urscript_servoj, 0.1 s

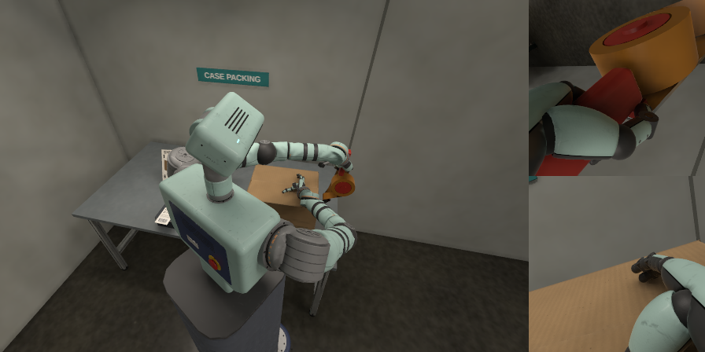R joints 54 14 -72 63 -6 -6 139, 516 148 322, -7 90 -44, 99 10 5, 81, tips 11 -31 88, 18 110 89, 3 111 91. L joints 84 2 -66 36 56 -66 -28, 670 -39 458, 73 53 -43, -25 80 55, 0, tips 47 -42 87, 17 -36 74, 5 -28 67. Torso joints 448. Base. Camera -269 -385 1157, 57 51 -64, 67 -75 0
servoj([0.9349, 0.2376, -1.2649, 1.0965, -0.0983, -0.1059, 2.4298]) # right
rq_move(0) # right
set_thumb([0.011, -0.031, 0.088]) # right
set_index([0.018, 0.110, 0.089]) # right
set_middle([0.003, 0.111, 0.091]) # right
servoj([1.4719, 0.0303, -1.1503, 0.6309, 0.9848, -1.1502, -0.4930]) # left
rq_move(255) # left
set_thumb([0.047, -0.042, 0.087]) # left
set_index([0.017, -0.036, 0.074]) # left
set_middle([0.005, -0.028, 0.067]) # left
set_torso([0.448])
set_base([0.000, 0.000, 0.0000])

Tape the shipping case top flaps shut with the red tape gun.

servoj([0.9281, 0.2379, -1.2608, 1.0919, -0.1046, -0.0988, 2.4255]) # right
set_thumb([0.005, -0.033, 0.085]) # right
set_index([0.018, 0.110, 0.090]) # right
set_middle([-0.002, 0.109, 0.091]) # right
servoj([1.4710, 0.0343, -1.1431, 0.6317, 0.9958, -1.1474, -0.5048]) # left
set_thumb([0.021, -0.069, 0.062]) # left
set_index([0.015, -0.037, 0.043]) # left
set_middle([0.006, -0.038, 0.041]) # left
set_base([0.000, 0.000, -0.0003])
